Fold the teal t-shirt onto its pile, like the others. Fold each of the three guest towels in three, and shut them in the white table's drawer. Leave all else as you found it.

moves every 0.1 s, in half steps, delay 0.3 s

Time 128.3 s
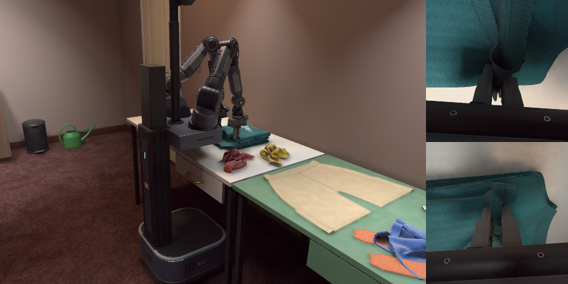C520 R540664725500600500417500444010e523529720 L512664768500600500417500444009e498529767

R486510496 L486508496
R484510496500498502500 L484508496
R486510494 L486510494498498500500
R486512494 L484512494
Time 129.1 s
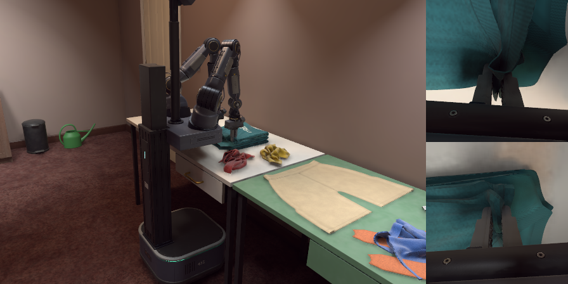C520 R536667724501600501418501443010e527531720 L508667766502600500418502443010e500530766

hold
hold
hold
hold
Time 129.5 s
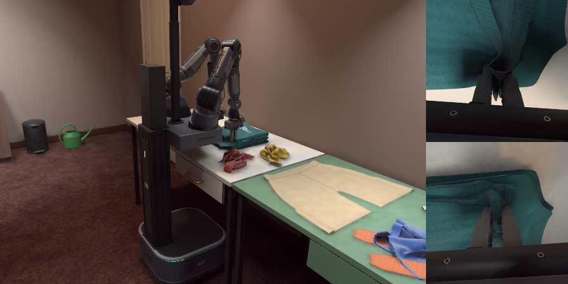C520 R536667724502600502418502443011e527531719 L508667766502600501418502443010e500530765

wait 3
R488502494494498506500 L486502496496500508500
R488494494494498506515 L484494494496498510516
R488496494496498504500 L486494494
R486498490498498502540 L486496490500500504540
R482498486498500502540 L482498486500500502540
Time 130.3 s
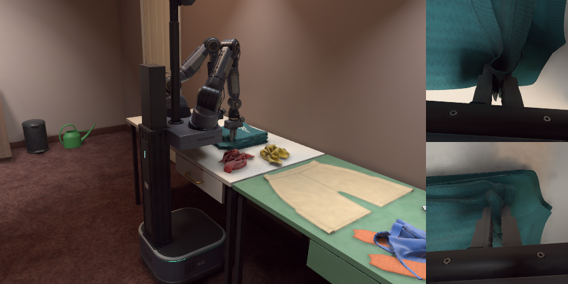C520 R535666723500600500418499442010e524530720 L507666766499600499418499442009e499530766

R478498482500500502540 L478498484500500500540
R480494486500500500538 L482494486500500500536
R486488490 L486488490
R490478496 L492478494
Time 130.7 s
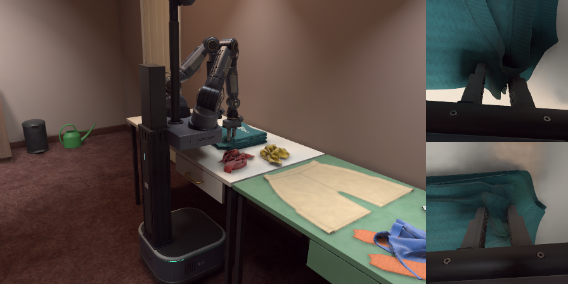C520 R532666721498600498419498442032e523530720 L503666764498600499419498442034e499529765

R496468498500500500511 L496468496500500500515
R498462498 L498462498
R498462498 L498462498
R498466498 L498466498
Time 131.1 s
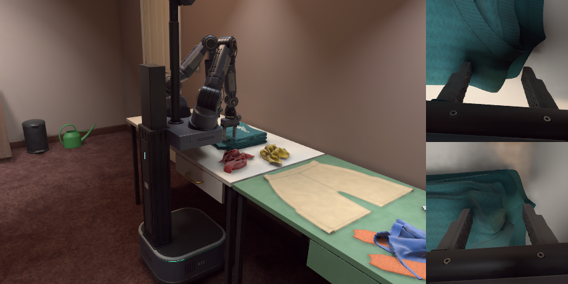C520 R529662720498600499419498442064e521527718 L501662762498600499419498442064e496526763

R498466498 L498468498
R498468498 L498468498
R498470498 L498470498
R498472498 L498472498
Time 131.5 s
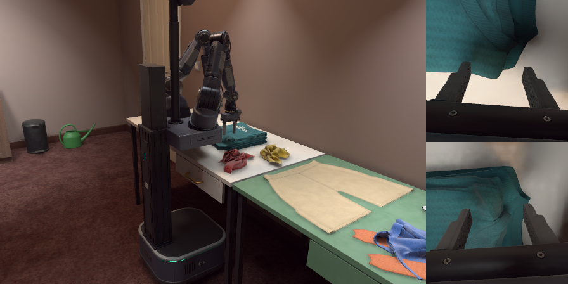C520 R529653719498600499419498442064e509519712 L501653762498600499419498442064e485518763

R500472498 L500470498
R500472498 L500472498e468484495
R498476500 L498476500e474488494
R498486498 L498484498
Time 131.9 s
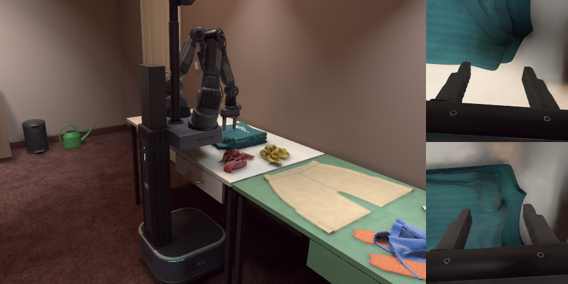C520 R529648719498600499419498442064e504517709 L501647762498600499419498442064e479515763

hold
hold
hold
R498498500
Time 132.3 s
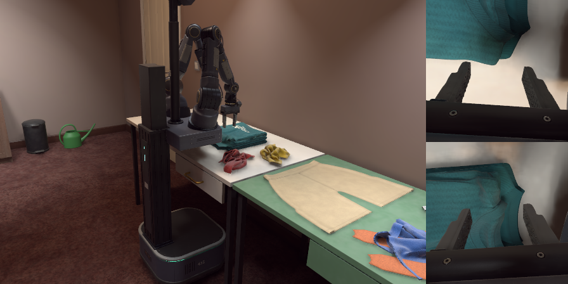C520 R529643719498600498419498442064e499514705 L501643762498600499419498442064e473512762

hold
B497499500
B493496500
B487494500
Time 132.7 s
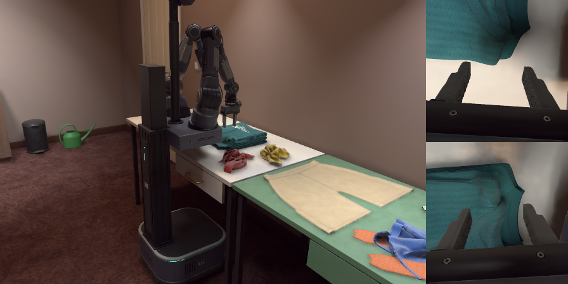C520 R529643719498600498419498442064e499514705 L501643762498600499419498442064e473512762

B482491499
B477489499
B472486499
B467484499
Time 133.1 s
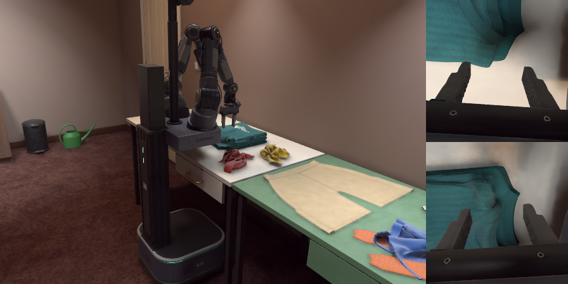C520 R527643716498600498419498442064e497514702 L498643758498600499419497442064e471512760

B463482499
B458480500
B454478499
B452477499
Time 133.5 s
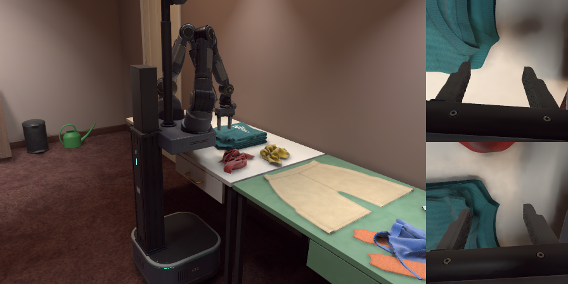C520 R520643703498600498418498442064e491514690 L491643745498600499418498442064e465512748

B448475499
L500500500 B445474499
B441472499
B441471499
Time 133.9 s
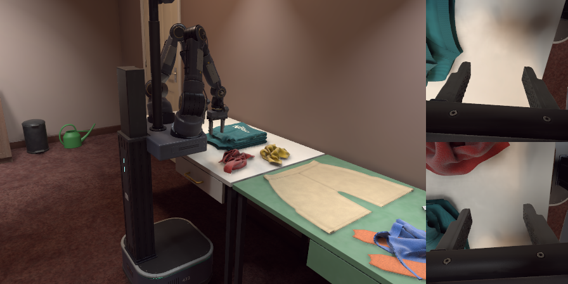C520 R506643680498600498418498443064e477514666 L478643723498600499418498442064e451512724

B438470498
B437469498
B435469499
B434468499
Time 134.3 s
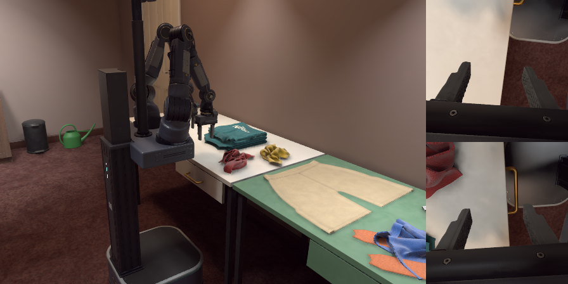C520 R493643658498600498418498443064e465514647 L466643701498600499418498443064e440512705

B434468498
B433468498
B436470499
B437470499
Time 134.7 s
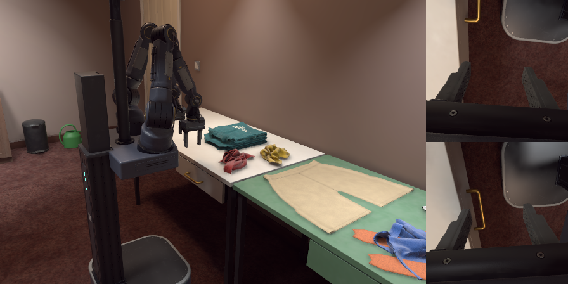C520 R475643626498600498418498443064e445514612 L448643669498600499418497443064e420512670

R500500500 B438470499
B440471498
B442471498
B445473499
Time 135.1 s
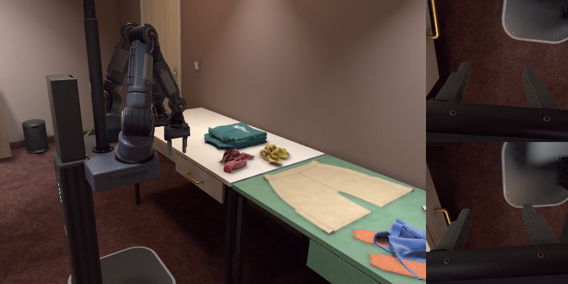C520 R459643599498600498417498444064e429514586 L432643643498600499418498444064e404512644

B448475499
B450476499
B455479499
B458480499
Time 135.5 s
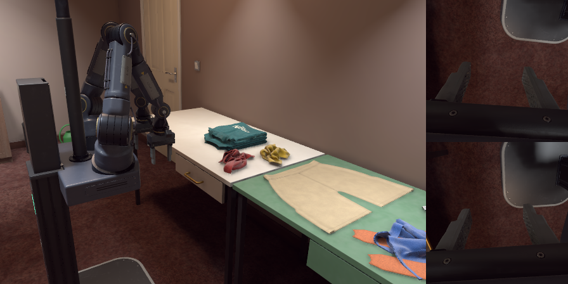C520 R447643578498600498417498444064e419514567 L420643621498600499417498444064e394512626

B464482499
B468484500
B472487500
B477489499
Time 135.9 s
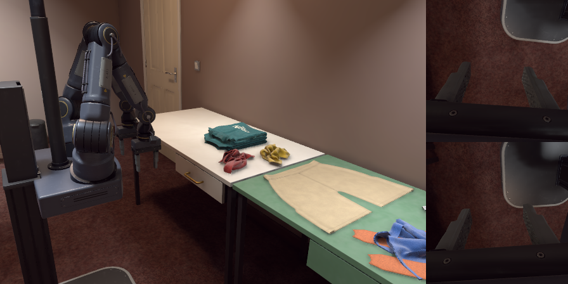C520 R434643557498600499417498444064e405514544 L407643601498600499417498444064e380512602

B483492499
B488494500
B493496500
hold
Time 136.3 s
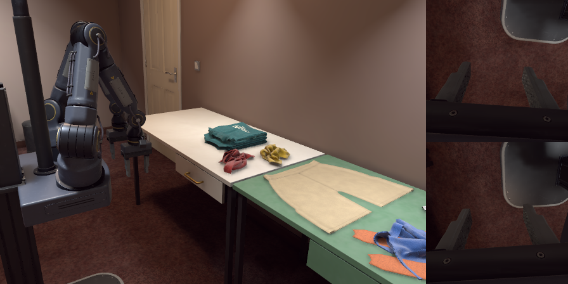C520 R429643548498600499417498444064e400514536 L402643592498600499417498444064e375512594

hold
hold
hold
hold
